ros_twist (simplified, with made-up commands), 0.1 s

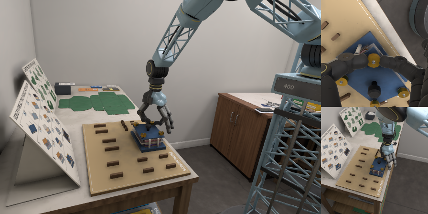R 497 -491 72, 0 0 -100, -60 80 0, 17, tips 0 -23 157, 30 95 176, 0 18 159, -30 95 176. Camera 1022 240 472, -58 -75 -32, -81 58 9

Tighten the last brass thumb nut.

twist: {linear: {x: 0.000, y: 0.000, z: 0.000}, angular: {x: 0.00, y: 0.00, z: -0.06}}
gripper: {position: 0.003}
thumb: {thumb_x: 0.000, thumb_y: 0.000, thumb_z: 0.000}
index: {index_x: 0.000, index_y: 0.000, index_z: 0.000}
middle: {middle_x: 0.000, middle_y: 0.000, middle_z: 0.000}
ring: {ring_x: 0.000, ring_y: 0.000, ring_z: 0.000}
